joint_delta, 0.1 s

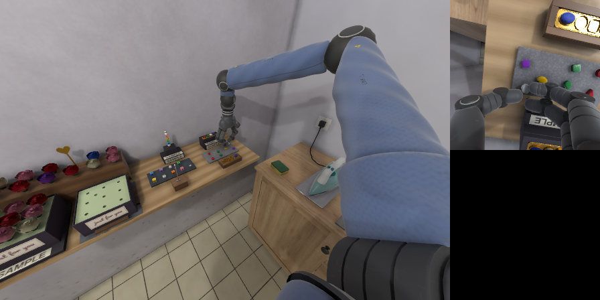R joints 120 41 -129 94 -70 21 31, 822 -363 28, 0 1 -100, -31 95 1, 6, tips 0 -15 158, 15 16 161, -15 10 158. Torso joints 619. Camera 137 -42 530, 74 -33 -59, -41 -91 0

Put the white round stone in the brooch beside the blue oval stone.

R526504501516488509436494t500503498i500494497m500499500
